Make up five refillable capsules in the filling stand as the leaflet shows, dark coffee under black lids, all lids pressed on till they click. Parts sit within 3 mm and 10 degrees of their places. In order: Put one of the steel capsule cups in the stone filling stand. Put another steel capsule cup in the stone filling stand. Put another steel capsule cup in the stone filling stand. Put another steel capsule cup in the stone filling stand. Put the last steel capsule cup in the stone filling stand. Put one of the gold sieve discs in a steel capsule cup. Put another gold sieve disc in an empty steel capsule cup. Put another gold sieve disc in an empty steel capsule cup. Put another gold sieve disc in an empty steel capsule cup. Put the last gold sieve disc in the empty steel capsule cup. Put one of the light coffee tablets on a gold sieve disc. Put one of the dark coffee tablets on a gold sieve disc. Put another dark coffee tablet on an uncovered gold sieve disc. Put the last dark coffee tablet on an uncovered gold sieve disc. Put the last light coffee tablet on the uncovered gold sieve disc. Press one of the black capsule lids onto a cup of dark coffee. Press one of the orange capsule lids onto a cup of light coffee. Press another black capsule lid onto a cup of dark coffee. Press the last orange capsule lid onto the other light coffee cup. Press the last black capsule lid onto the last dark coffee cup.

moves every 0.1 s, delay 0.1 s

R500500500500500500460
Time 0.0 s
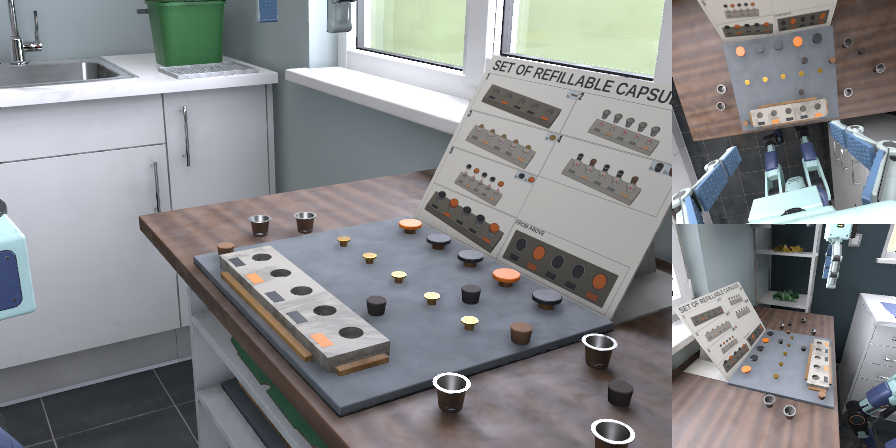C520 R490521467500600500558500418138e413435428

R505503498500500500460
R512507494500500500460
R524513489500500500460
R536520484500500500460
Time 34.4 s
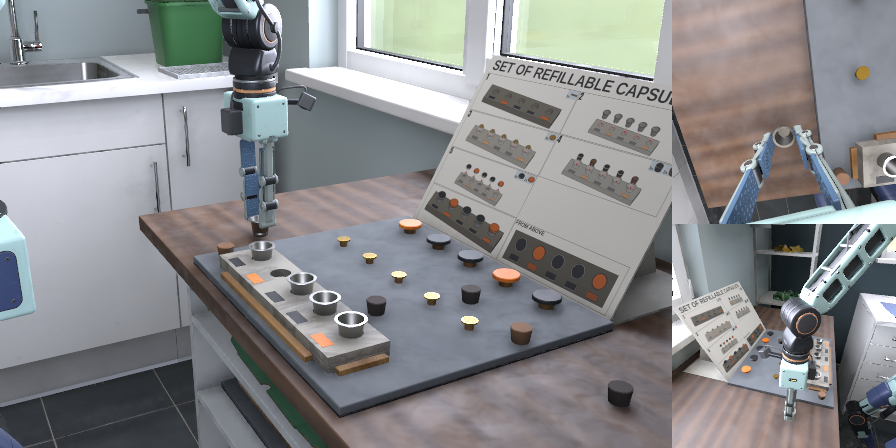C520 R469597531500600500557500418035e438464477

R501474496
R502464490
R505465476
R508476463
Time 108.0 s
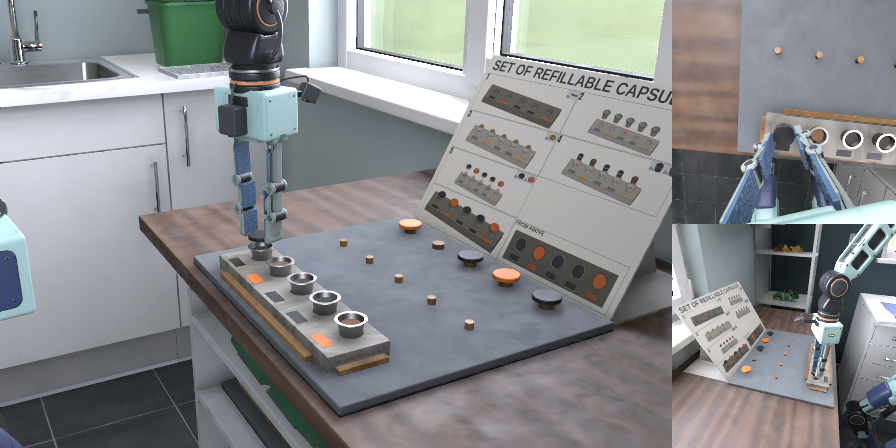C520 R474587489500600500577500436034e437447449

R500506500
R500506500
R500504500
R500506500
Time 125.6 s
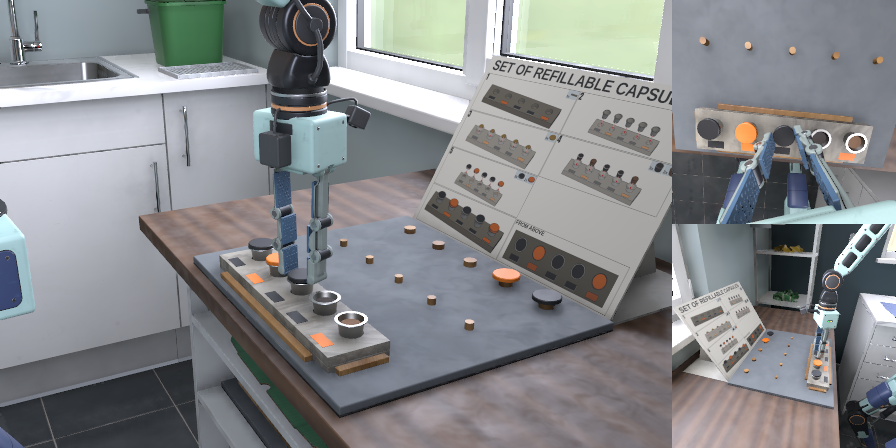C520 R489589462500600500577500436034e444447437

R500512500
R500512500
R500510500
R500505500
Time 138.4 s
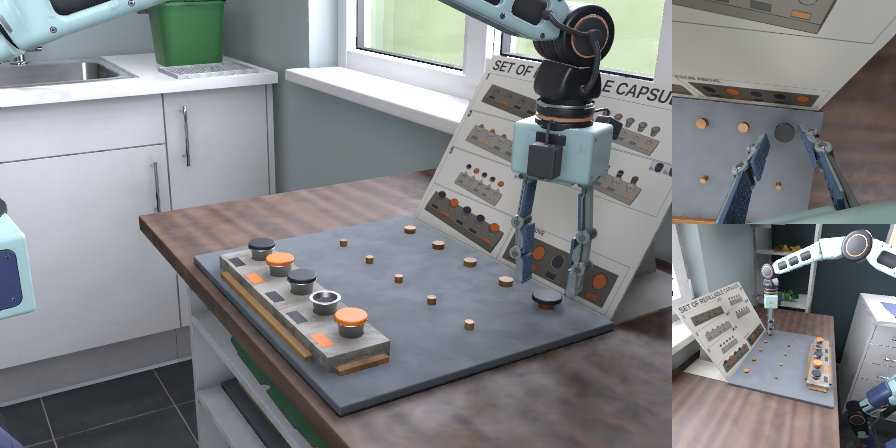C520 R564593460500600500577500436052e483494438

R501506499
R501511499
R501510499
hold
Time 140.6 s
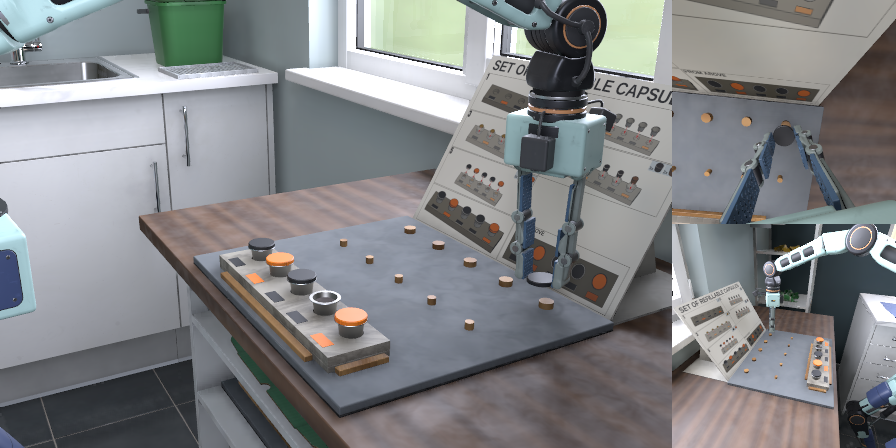C520 R560588459501600500577499436034e481489438

R450488492
R446497491
R445500491e472465489
R445501491500500502500e472470490
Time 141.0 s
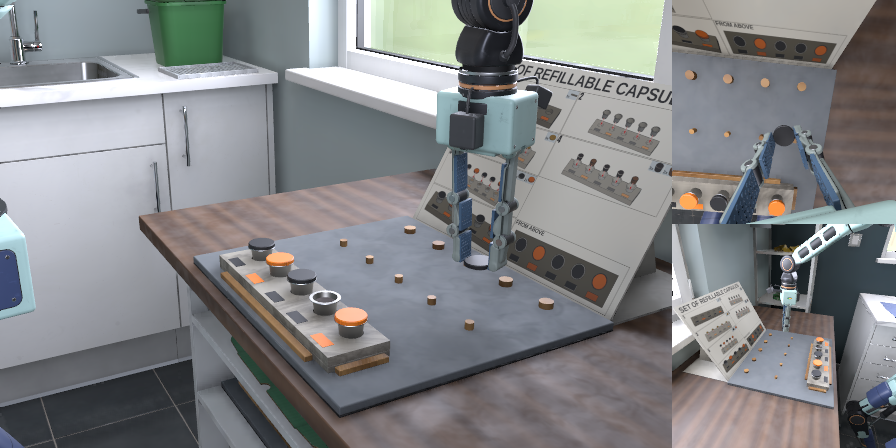C520 R539583455502600500577499436034e468467434

R446500491
R446500491
R447501491
R448503492
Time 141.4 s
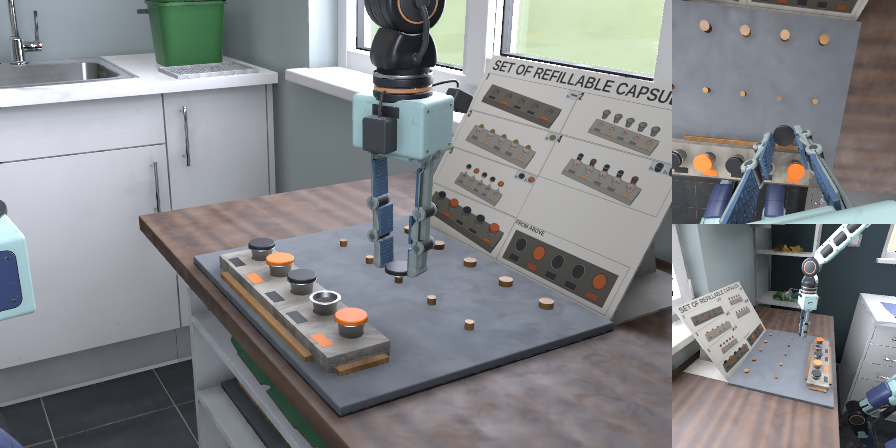C520 R515583451501600500577499436034e455454430

R452505493
R465508495
R481509497
R493506498
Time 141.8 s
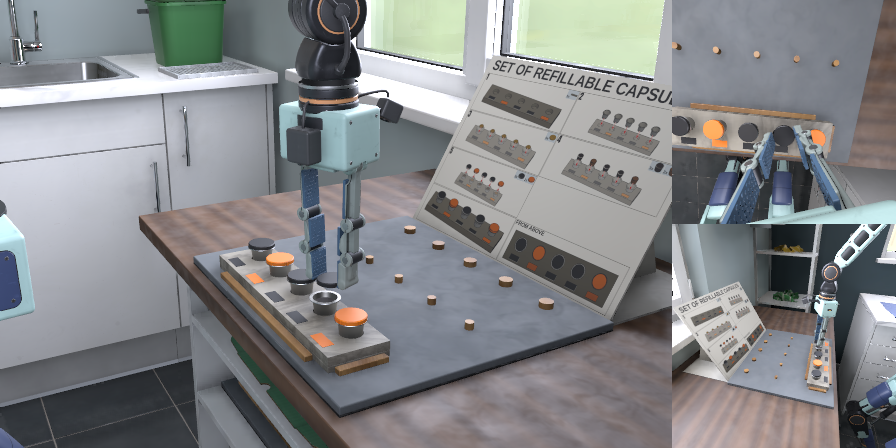C520 R497585448501600500577500436034e445447429

hold
R500500500
hold
R500501500
R500504500
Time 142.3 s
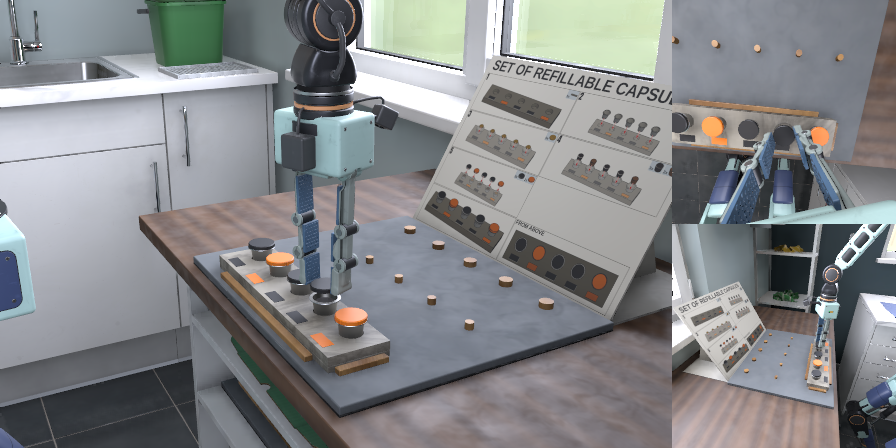C520 R496586448500600500577500436034e445447429

R500506500
R500506500
R500505500
R500506500
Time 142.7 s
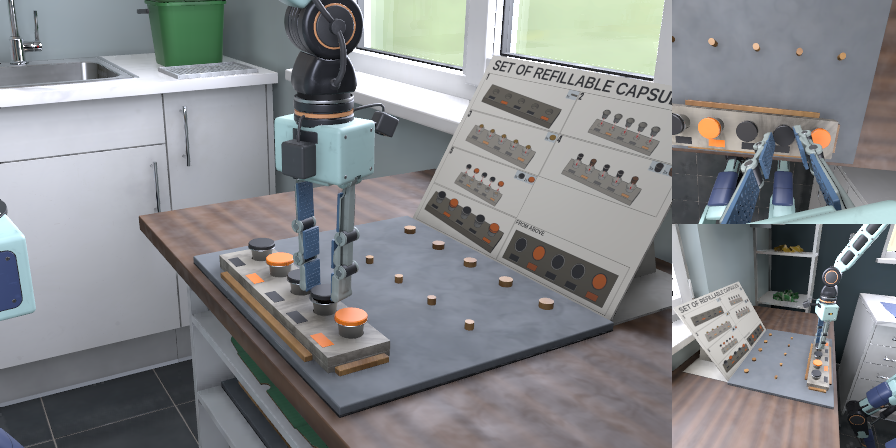C520 R496589448500600500577500436034e447448430

R500508500
R501510500
R500512500
hold
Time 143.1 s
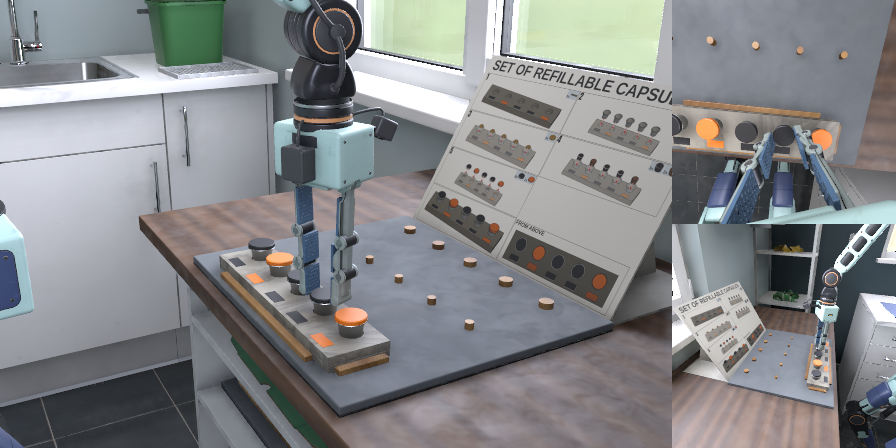C520 R496590448500600500577500436034e448448430

hold
R500505500
R500499500
R500493500
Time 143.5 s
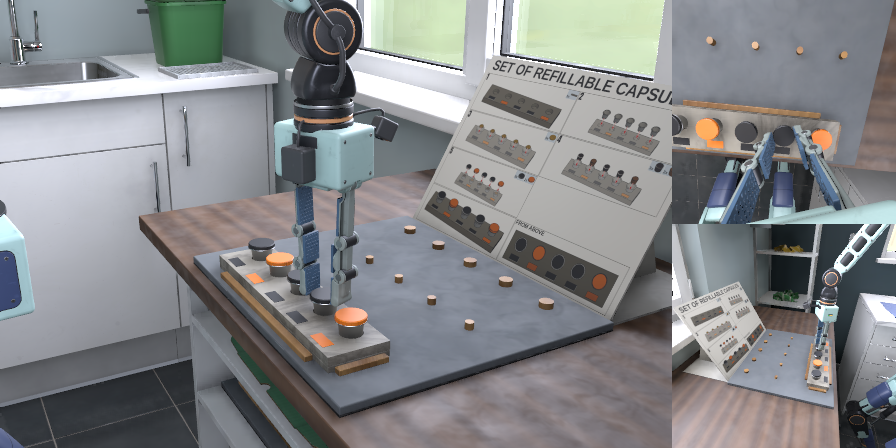C520 R496590448500600500577500436034e448448430

R500489501
R500492501
hold
hold
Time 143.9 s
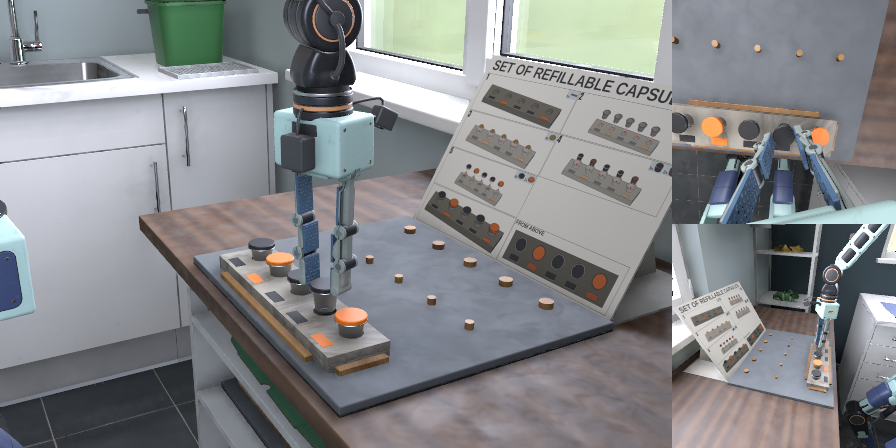C520 R496587448500600500577500436034e445447429

hold
R500504499
R500508499
R500508500
R500505500
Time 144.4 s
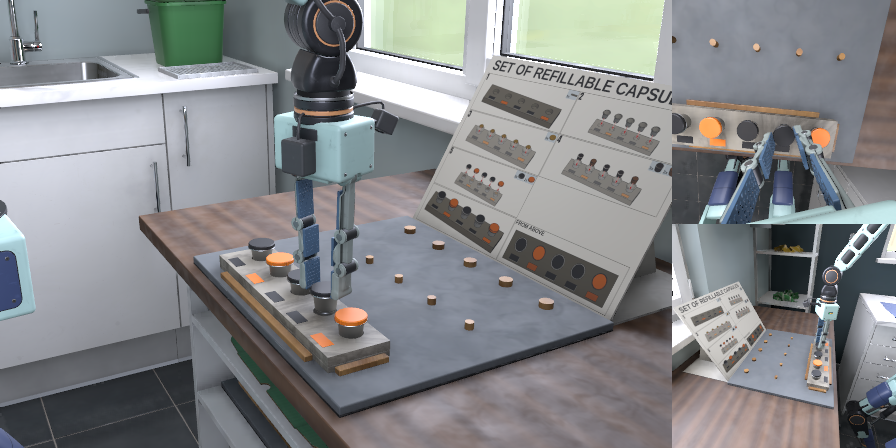C520 R496588448500600500577500436034e446448430

R500502500
R500500500500500500515
hold
hold
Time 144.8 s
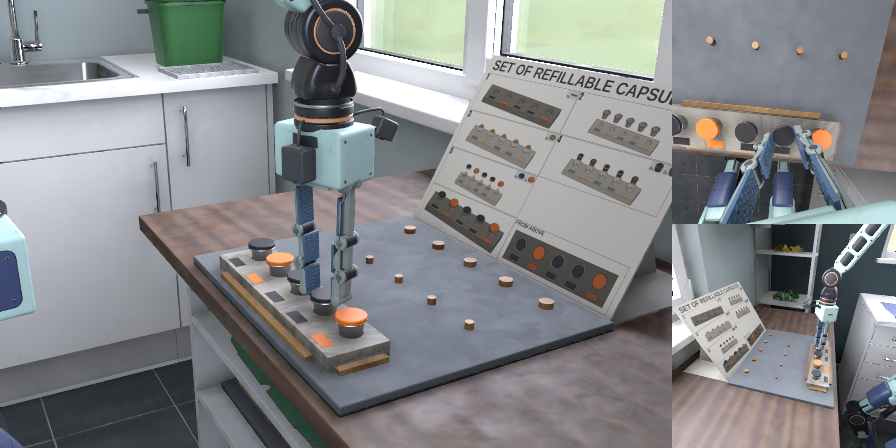C520 R496590448500600500577500436037e447448430

hold
hold
hold
R500495500500500500511
R500487500
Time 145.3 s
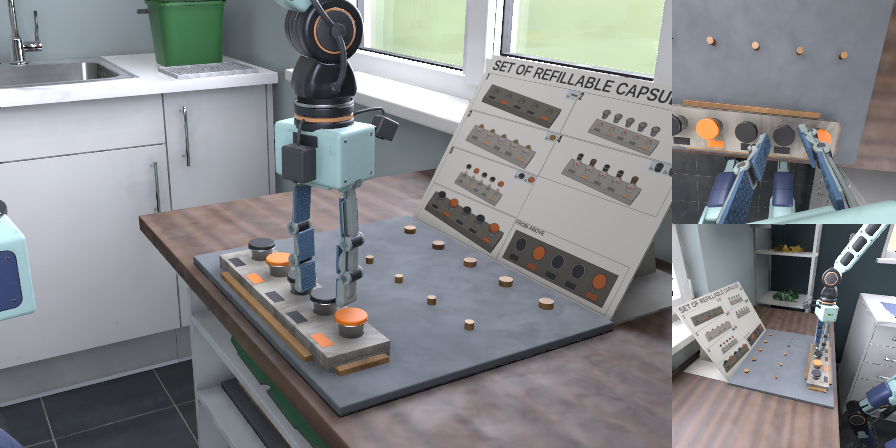C520 R496589448500600500577500436049e447448430

R500472501
R501459502
R504452503
R507454505
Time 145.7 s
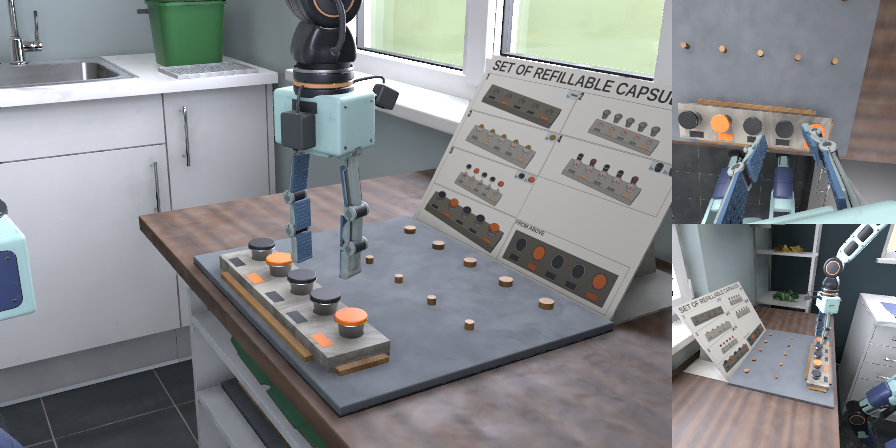C520 R497578449500600500577500436060e439444428

R507467504
R505479503
R503490502
hold
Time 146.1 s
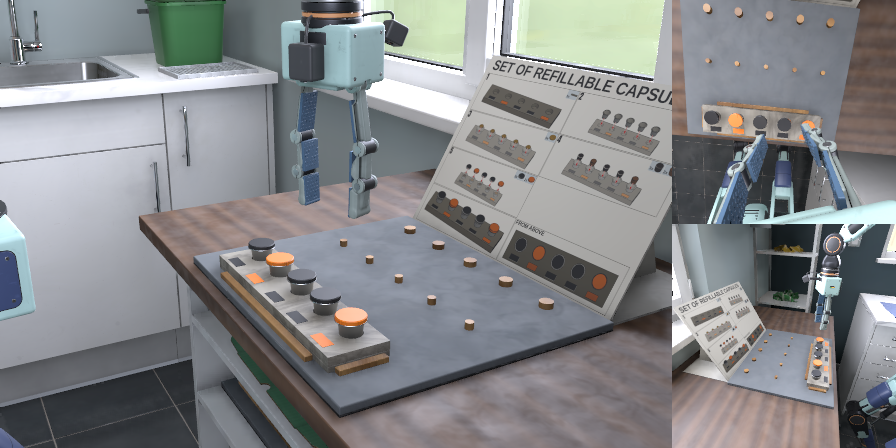C520 R499563450500600500577500436060e432440427

hold
hold
hold
hold
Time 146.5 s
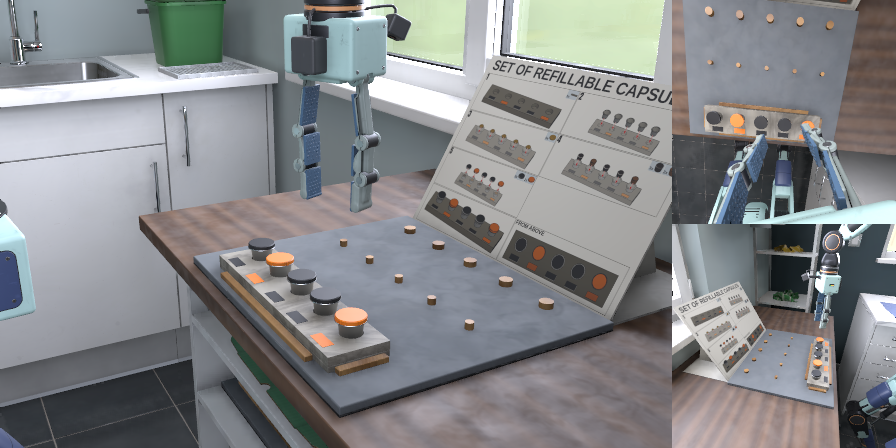C520 R500562450500600500577500436060e432440427

hold
hold
hold
hold
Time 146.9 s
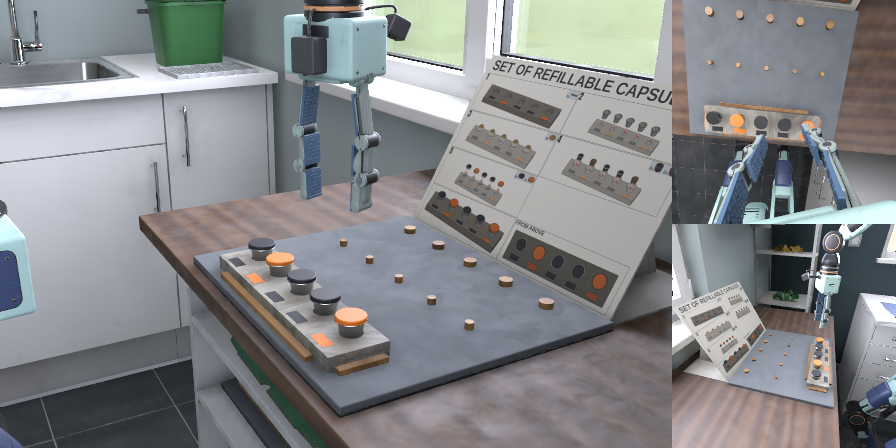C520 R500562450500600500577500436060e432440427

hold
hold
hold
hold
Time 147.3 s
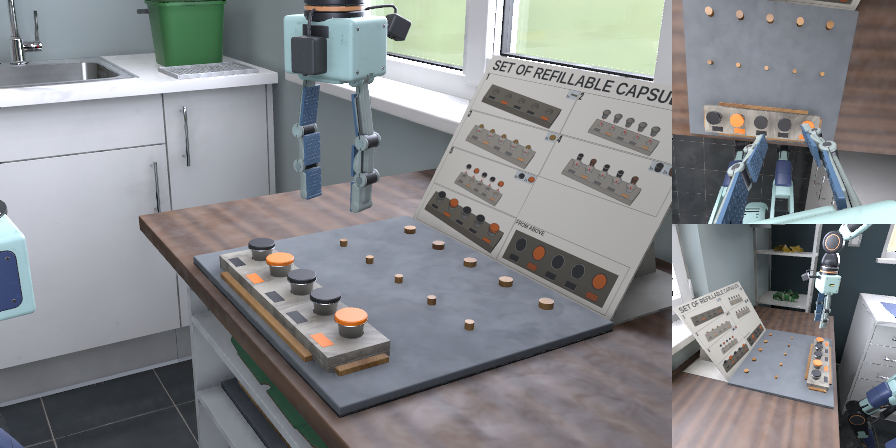C520 R500562450500600500577500436060e432440427

done
